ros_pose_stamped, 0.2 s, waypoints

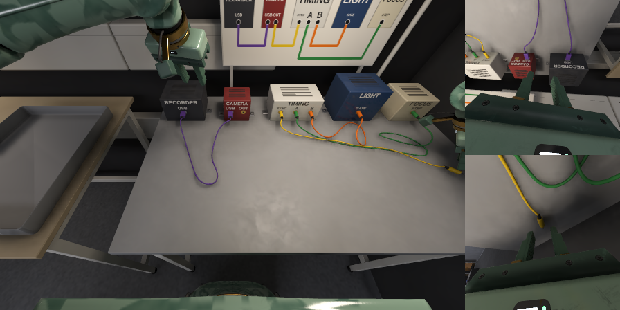R 464 -680 46, -34 -42 -84, 79 -62 0, 32. L 587 98 234, 41 -10 -90, 25 97 1, 36. Base. Head 0 52. Camera 163 0 462, 61 0 -79, 0 -100 0
right_pose: {position: {x: 0.4636, y: -0.6805, z: 0.0462}, orientation: {x: 0.863, y: 0.419, z: -0.254, w: 0.121}}
right_gripper: {position: 0.0325}
left_pose: {position: {x: 0.5867, y: 0.0982, z: 0.2343}, orientation: {x: 0.123, y: 0.968, z: -0.025, w: 0.217}}
left_gripper: {position: 0.0357}
base: {forward: 0.0000, left: 0.0000, turn_left: 0.000}
head: {pan: 0.001, tilt: 0.909}

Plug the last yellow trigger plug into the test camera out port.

right_pose: {position: {x: 0.4641, y: -0.6806, z: 0.0405}, orientation: {x: 0.863, y: 0.420, z: -0.253, w: 0.123}}
left_pose: {position: {x: 0.5868, y: 0.0984, z: 0.2342}, orientation: {x: 0.123, y: 0.968, z: -0.025, w: 0.217}}
base: {forward: 0.0000, left: 0.0002, turn_left: 0.000}
